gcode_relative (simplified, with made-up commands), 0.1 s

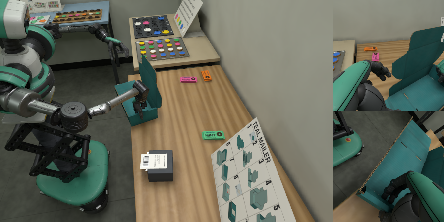R 542 -116 844, 9 -29 -95, -26 92 -30, 18, tips 15 24 124, 25 56 124, 5 57 122, -10 42 57, -22 42 52. L 460 227 1018, 8 -64 -77, -100 -2 -9, 70, tips 15 -4 124, 24 -89 126, 6 -90 125, -10 -40 66, -22 -39 59. Base. Camera 573 -975 1706, 10 71 -70, 99 -16 -3

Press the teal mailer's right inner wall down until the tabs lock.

T1 G91 G1 X-0.1 Y-0.1 Z-0.6 A0.0 B0.0 C0.0 S0.0
T1 M100 (thumb) 0.2 1.2 -1.3
T2 G91 G1 X0.0 Y0.0 Z0.0 A0.0 B0.0 C0.0 S69.9
